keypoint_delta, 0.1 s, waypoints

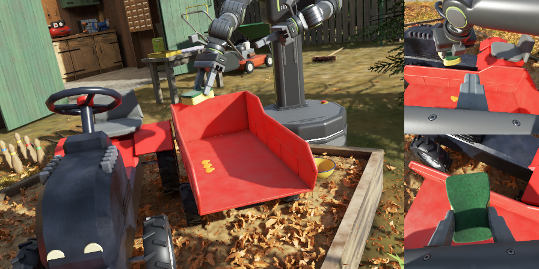R -36 228 1142, -43 85 -32, -60 0 80, 45. L 183 119 1256, -94 30 -17, -18 0 98, 0. Camera 687, -5 32 95, 99 15 0

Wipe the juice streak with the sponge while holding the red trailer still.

R500501500498500504503500497 L500500500500499501500499500
